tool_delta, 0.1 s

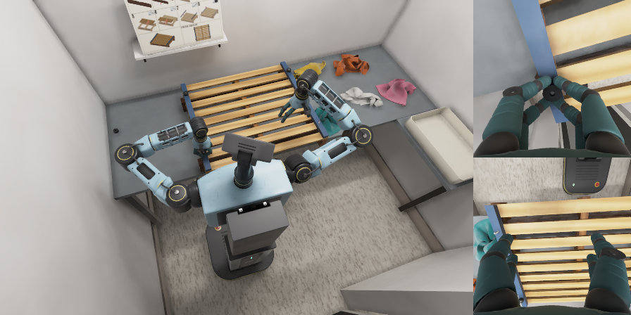R 293 930 732, 0 100 0, -96 0 -26, 112, tips 19 -66 131, 19 66 131, -19 66 131, -19 -66 131. L -148 1087 612, 0 100 0, 100 0 4, 2, tips 18 9 131, 19 -9 131, -19 -8 130, -19 9 131. Base. Camera 1245, 2 88 47, 100 -2 0

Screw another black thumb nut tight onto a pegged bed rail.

R500500500500500500500i500500500 L499500501500500500520t500511500i500488500m500488500r500512500 B500500500
